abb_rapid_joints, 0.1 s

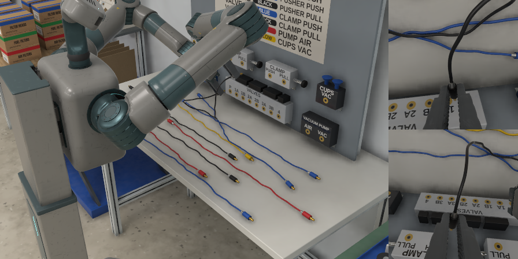R joints 122 10 -109 107 -99 73 -81, 637 39 248, 57 -1 -82, 0 100 -1, 14. L joints 106 38 -117 117 -124 69 -83, 678 207 95, 57 8 -82, -14 99 0, 14. Torso joints 692. Base. Camera -313 -1286 979, 43 74 -51, 85 -52 -3
T_ROB_R: MoveAbsJ [121.6,9.6,-109.0,106.9,-99.2,72.8,-80.8], vmax, fine, tool0;
T_ROB_R: g_MoveTo 13.6;
T_ROB_L: MoveAbsJ [105.5,38.2,-117.0,116.8,-124.1,69.4,-83.0], vmax, fine, tool0;
T_ROB_L: g_MoveTo 13.6;
Set_torso [691.5];
Set_base [0.0,0.0,0.0];

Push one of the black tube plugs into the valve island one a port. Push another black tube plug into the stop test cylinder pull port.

T_ROB_R: MoveAbsJ [119.6,9.0,-108.4,100.1,-99.3,69.1,-90.5], vmax, fine, tool0;
T_ROB_R: g_MoveTo 0.0;
T_ROB_L: MoveAbsJ [102.7,36.0,-117.7,111.8,-125.9,65.2,-85.9], vmax, fine, tool0;
T_ROB_L: g_MoveTo 0.0;
Set_torso [690.4];
